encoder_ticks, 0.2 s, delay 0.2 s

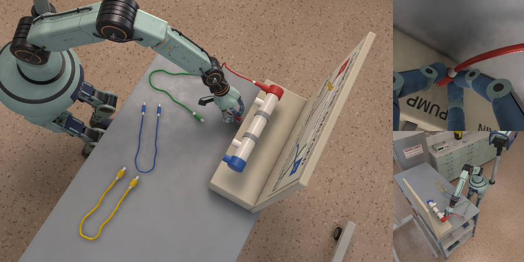R joints 0 39 85 -32 19 -46, 677 -46 49, 50 -17 -85, 29 96 -3, 6, tips 0 -23 145, 3 1 145, -7 0 147. Torso joints 256. Base. Camera 518 -580 1393, 2 31 -95, 98 16 7
2051,2496,3018,1682,2261,1527,6,0,-23,145,3,1,145,-7,0,147,256,0,0,2048

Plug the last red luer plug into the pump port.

2053,2501,3007,1693,2263,1514,24,0,1,132,-27,-15,117,27,-16,117,256,0,0,2048
